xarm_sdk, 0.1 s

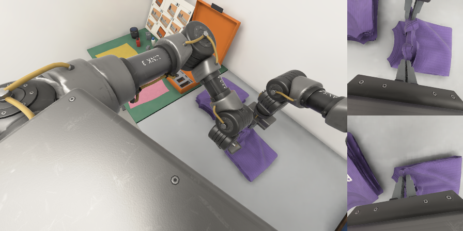R 587 -54 75, 6 -2 -100, -31 -95 0, 7. L 454 -11 77, 45 -19 -87, -39 -92 0, 2. Base. Camera 105 41 716, 42 31 -86, 59 -81 0
right.set_servo_cartesian([587.2, -54.1, 75.1, 179.9, -4.0, -18.1])
right.set_gripper_position(57)
left.set_servo_cartesian([454.1, -10.8, 76.9, 180.0, -29.2, -23.2])
left.set_gripper_position(18)
base.move(0.0, 0.0, 0.0)

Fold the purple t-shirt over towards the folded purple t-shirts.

right.set_servo_cartesian([589.5, -48.3, 59.0, 179.6, -2.5, -19.3])
right.set_gripper_position(40)
left.set_servo_cartesian([456.9, -1.6, 62.0, 179.8, -27.3, -23.2])
left.set_gripper_position(33)
